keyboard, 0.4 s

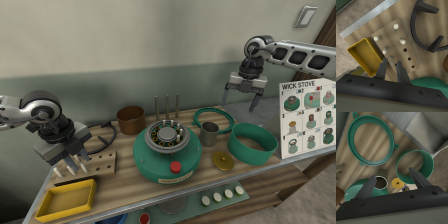R 275 269 427, 0 100 0, 89 0 -45, 90. L -277 360 237, 0 100 0, 46 0 89, 26. Base. Camera 452, 0 58 82, 100 0 0

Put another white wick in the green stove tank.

L> f5 s1
